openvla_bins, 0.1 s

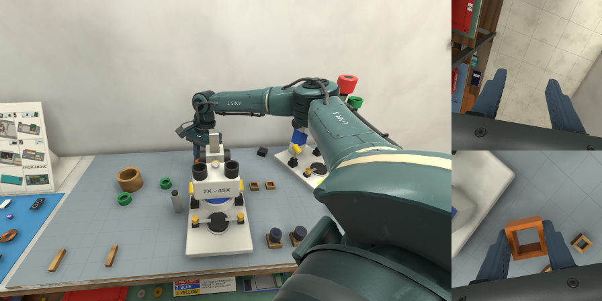R -80 39 686, -10 87 49, -84 -34 43, 37. L -411 288 178, -1 79 62, 21 60 -77, 47. Base. Head -42 38. Camera 1333, 0 -79 -61

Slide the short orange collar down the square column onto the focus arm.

128 117 119 128 127 127 55 128 128 128 128 128 128 109 128 128 128 128 128
